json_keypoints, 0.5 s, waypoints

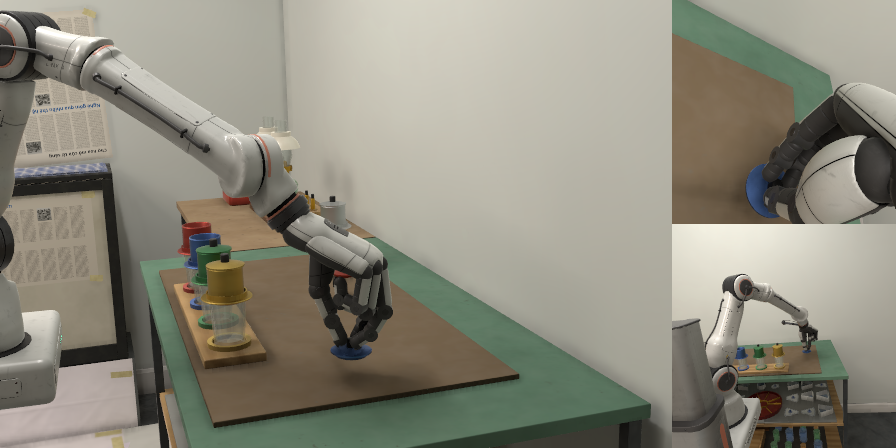R 631 -341 860, 0 -1 -100, 94 -34 0, 3, tips 21 53 176, 34 76 178, 9 77 178, -14 58 84, -31 58 76. Base. Camera 307 -1441 1270, 26 94 -21, 96 -28 -3
{"arm": {"points": [631.6, -339.8, 979.8, 620.7, -336.7, 859.8, 641.9, -344.3, 859.8], "thumb": [21.1, 52.8, 176.3], "index": [34.2, 76.1, 178.4], "middle": [8.9, 77.2, 177.6], "ring": [-13.9, 57.9, 84.1], "little": [-30.7, 58.4, 75.9]}, "base": [0.0, 0.0, 0.000]}

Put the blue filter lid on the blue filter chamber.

{"arm": {"points": [594.3, -249.0, 1048.1, 584.4, -248.5, 928.1, 604.3, -250.7, 928.1], "thumb": [22.1, 58.3, 174.8], "index": [33.3, 72.9, 176.7], "middle": [8.8, 76.0, 177.2], "ring": [-13.9, 59.3, 82.0], "little": [-30.5, 59.0, 74.0]}, "base": [0.0, -0.1, 0.000]}
